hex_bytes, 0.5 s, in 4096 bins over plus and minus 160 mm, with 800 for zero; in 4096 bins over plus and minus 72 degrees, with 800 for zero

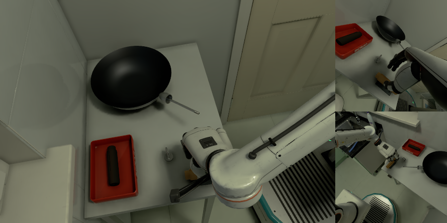R 27 721 281, -1 100 2, -27 -2 96, 50, tips 21 31 177, 33 102 178, 9 102 178, -14 57 93, -31 55 84. Base. Camera 1611, -7 84 54, 100 8 0

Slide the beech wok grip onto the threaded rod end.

6C47808008228158EFA1A800800800800800800800800800800800800800800800800800800
